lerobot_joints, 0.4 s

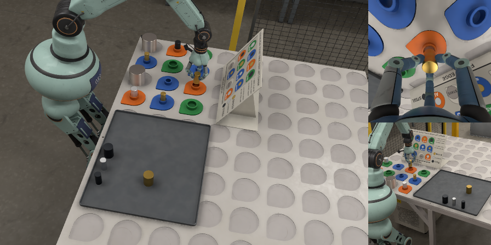R joints -12 43 91 -2 38 -10, 522 113 80, 0 0 -100, 92 39 0, 25, tips 0 -20 146, 18 11 146, -18 11 146. Torso joints 278. Base. Camera 595 -1305 1292, -5 67 -74, 98 16 7
{"j1.pos": -11.6, "j2.pos": 43.4, "j3.pos": 90.8, "j4.pos": -2.3, "j5.pos": 38.2, "j6.pos": -9.8, "grip.pos": 18, "thumb_x.pos": 0.0, "thumb_y.pos": -20.1, "thumb_z.pos": 145.6, "index_x.pos": 18.0, "index_y.pos": 10.7, "index_z.pos": 145.9, "middle_x.pos": -17.6, "middle_y.pos": 10.5, "middle_z.pos": 145.9, "t1.pos": 278.0, "forward.pos": 0.0, "left.pos": 0.0, "turn_left.pos": 0.0}

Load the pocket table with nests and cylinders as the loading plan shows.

{"j1.pos": -11.7, "j2.pos": 43.7, "j3.pos": 91.5, "j4.pos": -3.0, "j5.pos": 36.6, "j6.pos": -9.1, "grip.pos": 7, "thumb_x.pos": 0.0, "thumb_y.pos": 4.3, "thumb_z.pos": 132.5, "index_x.pos": -12.2, "index_y.pos": -8.0, "index_z.pos": 123.9, "middle_x.pos": 13.2, "middle_y.pos": -7.1, "middle_z.pos": 123.8, "t1.pos": 278.1, "forward.pos": 0.0, "left.pos": 0.0, "turn_left.pos": 0.0}
